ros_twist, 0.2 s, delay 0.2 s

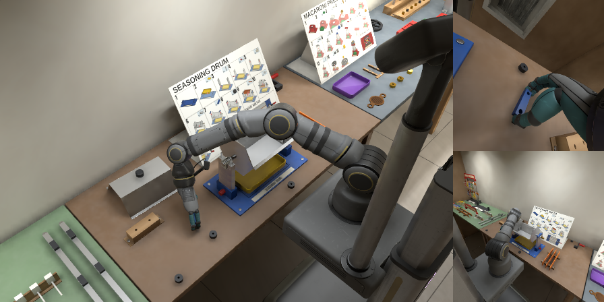R 395 345 12, 0 0 -100, -85 53 0, 53, tips 12 7 104, 21 73 105, 5 73 105. Base. Camera -241 804 1116, 50 -48 -72, -69 -72 -1

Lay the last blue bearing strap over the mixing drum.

twist: {linear: {x: 0.000, y: -0.004, z: 0.109}, angular: {x: 0.01, y: -0.02, z: 0.04}}
gripper: {position: 0.032}
thumb: {thumb_x: 0.003, thumb_y: 0.007, thumb_z: -0.003}
index: {index_x: 0.000, index_y: -0.018, index_z: -0.006}
middle: {middle_x: 0.000, middle_y: 0.000, middle_z: 0.000}
cmd_vel: {linear: {x: 0.000, y: 0.000}, angular: {z: 0.00}}
